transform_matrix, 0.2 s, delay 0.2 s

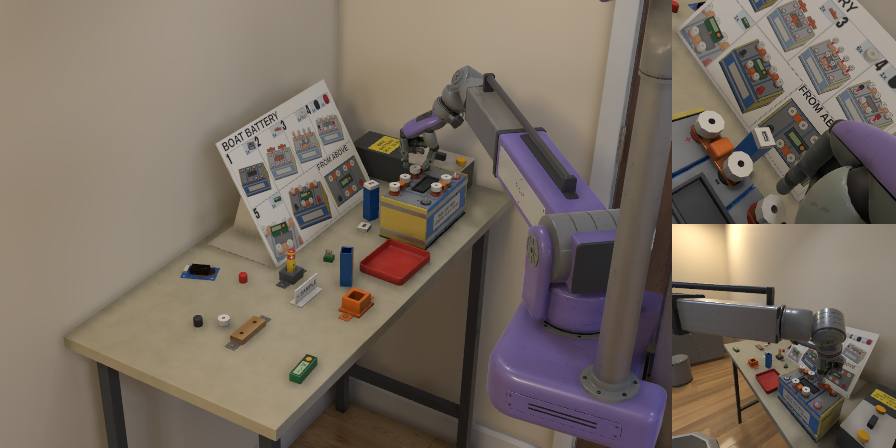R 558 -533 139, 0 -1 -100, 97 23 0, 12, tips 15 26 122, 15 69 123, 6 36 87, -9 31 78, -18 32 70. Base. Camera -219 1504 1245, 37 -78 -50, -90 -44 0
matrix: -0.232 0.973 -0.001 0.558 0.973 0.232 -0.012 -0.533 -0.011 -0.004 -1.000 0.139; gripper: 0.012; thumb: 0.015 0.026 0.122; index: 0.015 0.069 0.123; middle: 0.006 0.036 0.087; ring: -0.009 0.031 0.078; little: -0.018 0.032 0.070
base: 0.000 0.000 0.000

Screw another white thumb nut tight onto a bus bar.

matrix: -0.897 0.443 -0.003 0.559 0.443 0.897 -0.004 -0.533 0.001 -0.005 -1.000 0.137; gripper: 0.004; thumb: 0.015 0.031 0.122; index: 0.015 0.063 0.122; ring: -0.009 0.032 0.077
